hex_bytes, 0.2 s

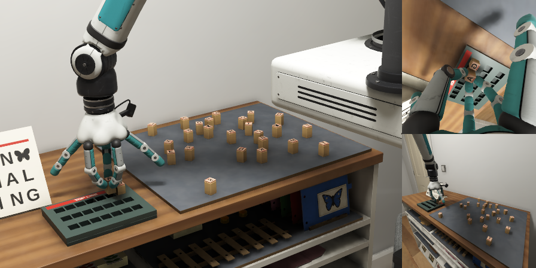R -214 538 1150, 1 100 0, 10 0 -99, 17, tips 0 -16 147, 110 -36 132, 10 14 147, -9 13 147, -110 -36 132. Base. Camera 1444, -2 36 93, 100 4 0

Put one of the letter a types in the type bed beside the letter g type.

8047FB86C800800800E91800800800800800800800800800800800800800800800800800800
